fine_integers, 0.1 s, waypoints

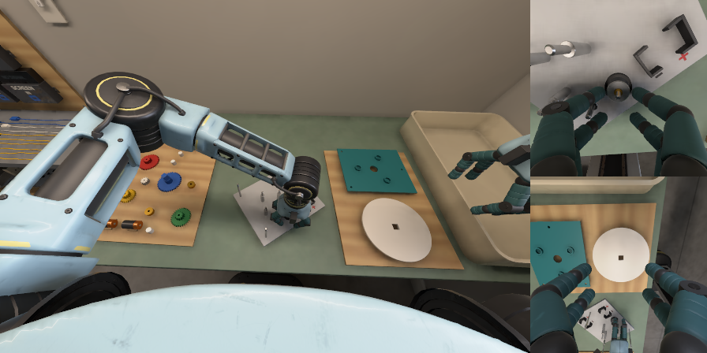R 311 -415 1039, 0 0 -100, -100 0 0, 64, tips 19 -40 131, 19 40 131, -19 40 131, -19 -40 131. L 313 -63 838, 0 1 -100, -11 -99 -1, 31, tips 18 23 131, 19 -24 131, -19 -22 130, -19 23 130. Base. Camera 123 1 1351, 55 3 -84, 4 -100 0
31101,-41461,103850,22194,-22199,-28,6376,1858,-4023,13137,1857,3973,13088,-1857,3974,13088,-1857,-3977,13097,31324,-6266,83755,-31296,1773,32,3092,1836,2328,13068,1857,-2383,13114,-1857,-2236,12994,-1857,2252,13006,0,0,0

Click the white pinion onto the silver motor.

31107,-41439,103853,22201,-22234,70,6366,1858,-4003,13049,1857,4006,13072,-1857,4007,13072,-1857,-4015,13072,31958,-3996,88506,-31312,-1220,45,3511,1837,2485,13128,1857,-2586,13113,-1857,-2597,13121,-1857,2493,13064,-3,17,-1
